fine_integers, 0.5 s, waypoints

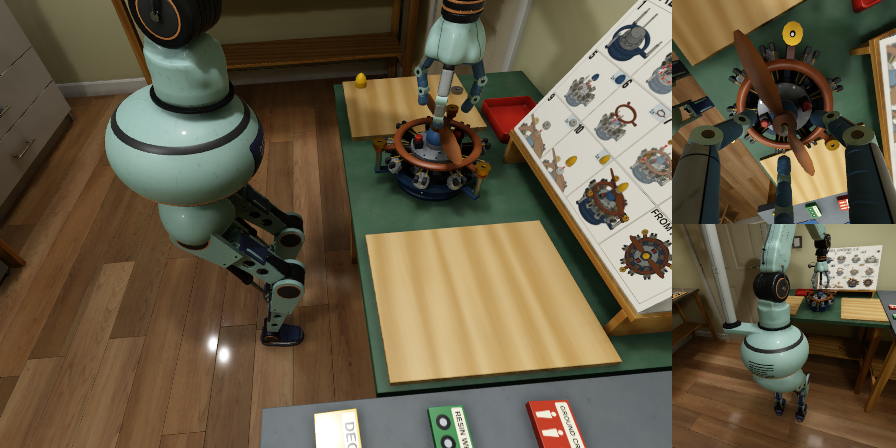R 427 -159 969, -1 0 -100, 58 -82 0, 71, tips 0 -44 151, 37 22 150, -37 22 151. Base. Camera 204 -758 1342, 2 67 -74, 100 -8 -4
42699,-15935,96899,29926,9487,-145,7095,0,-4427,15081,3711,2177,15043,-3733,2160,15057,0,0,0

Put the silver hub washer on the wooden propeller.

42705,-15934,96867,29925,9488,-144,14210,0,-8367,14640,7111,4077,14643,-7132,4060,14657,-11,3,1
